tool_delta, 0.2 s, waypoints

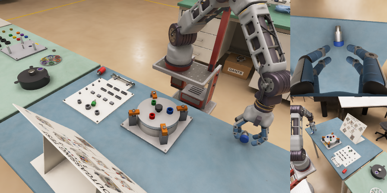R 411 606 494, -2 100 -2, 85 1 -52, 42, tips 18 -29 146, 18 29 146, -18 29 147, -18 -29 147. Base. Camera 665, 2 64 77, 100 -2 0

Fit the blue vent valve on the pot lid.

R500500502499501500499t500500500i500500500m500500500r500500500 B500501500
